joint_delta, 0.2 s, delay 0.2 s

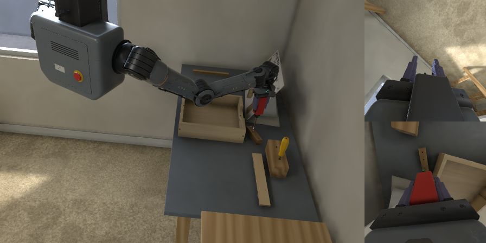R joints 46 24 27 53 -13 -103 -74, 577 -592 194, 1 2 -100, -77 64 0, 46. L joints 78 50 -98 86 -72 -6 11, 500 337 111, -1 0 -100, -91 42 0, 40. Torso joints 501. Base. Camera -927 -926 1192, 71 36 -61, 50 -86 8

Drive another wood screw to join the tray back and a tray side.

R499498502507499495500490 B500500500
